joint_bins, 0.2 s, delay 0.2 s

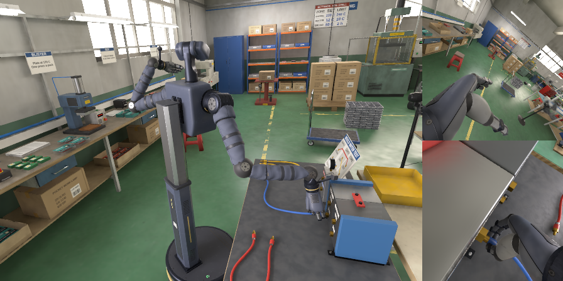R joints -10 34 30 74 18 -76 112, 319 -658 61, 45 10 -89, -65 -65 -40, 12, tips 15 35 123, 23 63 125, 7 62 125, -10 43 55, -22 42 51. L joints 116 136 -40 138 107 -77 100, 226 435 712, 87 -40 -31, -40 -91 4, 96, tips 15 12 123, 21 -106 124, 4 -106 125, -13 -107 122, -28 -104 102. Torso joints 884. Base. Camera -612 -1141 867, 51 77 -38, 82 -57 -6

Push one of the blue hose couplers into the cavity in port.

127 122 129 135 120 119 152 51 128 125 128 128 130 128 128 130 128 128 128 128 128 128 128 129 129 127 128 129 128 126 255 128 128 128 128 128 128 128 128 128 128 128 128 128 128 128 129 128 128 128
